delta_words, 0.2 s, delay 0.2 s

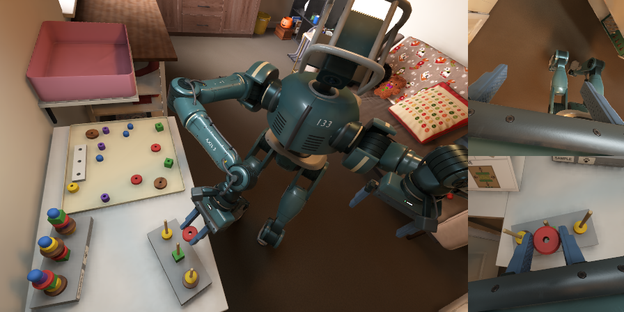R -12 599 229, -52 77 -38, -59 0 81, 38. L 438 458 245, 0 100 0, -81 0 58, 110. Base. Camera 778, 13 76 64, 98 -17 0

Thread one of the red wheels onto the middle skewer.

R left 29 down 6 near 19 tipaway 0 close 37 L right 0 B500500500
